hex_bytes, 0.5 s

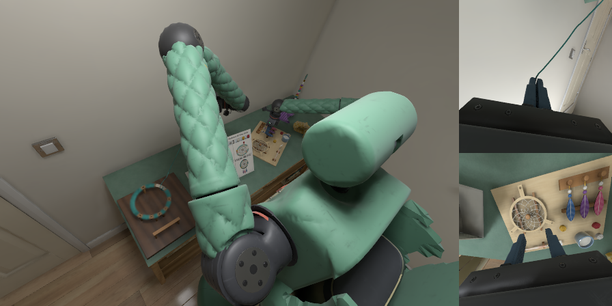R 432 960 1044, 0 100 -1, 48 1 88, 41. L -47 652 859, -98 18 12, -12 0 -99, 2. Base. Camera 1130, 12 76 64, 99 -16 0

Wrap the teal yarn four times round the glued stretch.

7FB803800800800800A1B6976426F096275799CF54800800800
